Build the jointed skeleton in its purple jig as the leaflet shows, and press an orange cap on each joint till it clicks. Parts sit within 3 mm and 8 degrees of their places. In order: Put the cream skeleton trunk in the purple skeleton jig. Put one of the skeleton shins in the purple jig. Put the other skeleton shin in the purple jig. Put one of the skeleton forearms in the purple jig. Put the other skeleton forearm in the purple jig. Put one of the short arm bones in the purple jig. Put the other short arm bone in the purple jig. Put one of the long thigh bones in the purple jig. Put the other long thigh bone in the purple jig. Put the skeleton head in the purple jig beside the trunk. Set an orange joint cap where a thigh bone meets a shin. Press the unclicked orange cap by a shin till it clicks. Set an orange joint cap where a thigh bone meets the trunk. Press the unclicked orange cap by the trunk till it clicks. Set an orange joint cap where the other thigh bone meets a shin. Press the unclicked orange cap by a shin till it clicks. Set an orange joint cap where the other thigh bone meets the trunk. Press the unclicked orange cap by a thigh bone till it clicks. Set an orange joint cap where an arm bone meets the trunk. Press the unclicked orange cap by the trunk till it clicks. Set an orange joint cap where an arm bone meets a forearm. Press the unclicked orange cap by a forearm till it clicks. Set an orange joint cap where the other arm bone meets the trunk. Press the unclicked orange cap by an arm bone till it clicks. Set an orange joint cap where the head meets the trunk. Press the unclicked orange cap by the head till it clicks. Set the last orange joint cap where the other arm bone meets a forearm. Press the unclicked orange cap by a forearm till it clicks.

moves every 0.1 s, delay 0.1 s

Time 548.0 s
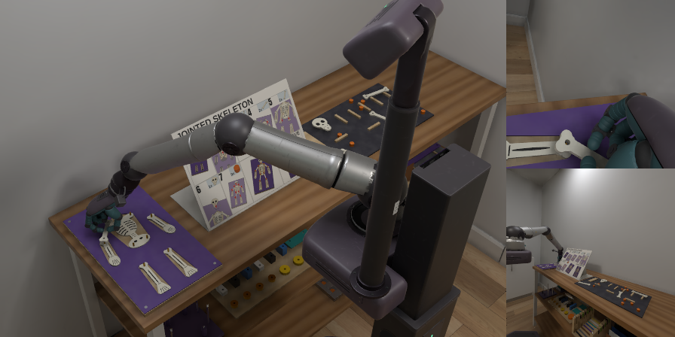C541 R398834558506599487400506500003t518534607i519557608m506546562r490543556l478542551e492733540

hold
hold
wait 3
R501499500501500501500
hold
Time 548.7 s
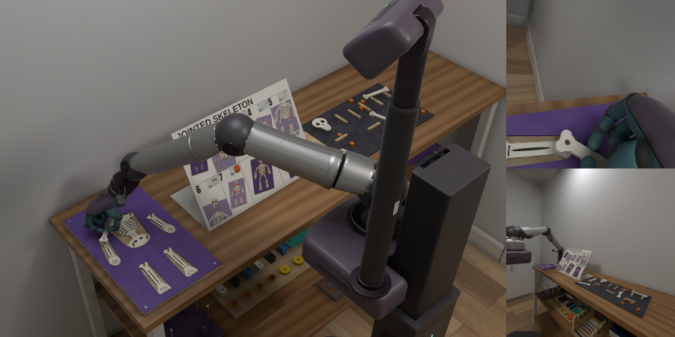C541 R398834558505599487400506500003t518534607i519557608m506546562r490543556l478542551e492734540

R501500500
R502502500
R502506500
R502508500
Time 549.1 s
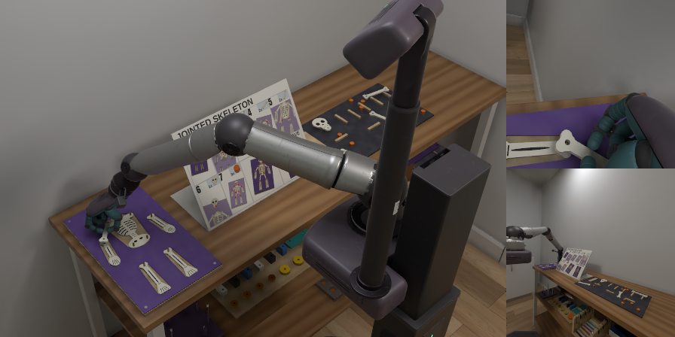C541 R398835558505599488400505501003t518534607i519557608m506546562r490543556l478542551e492733540

R501507500
R501505500
hold
hold
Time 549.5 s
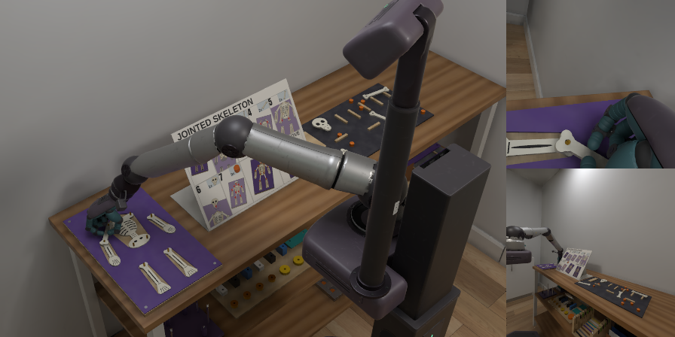C541 R398837558505599488400505500003t518534607i519557608m506546562r490543556l478542551e492735541

hold
hold
Rt499503498i500497499
Rt499500500i500499500
Rt500498500i500502500
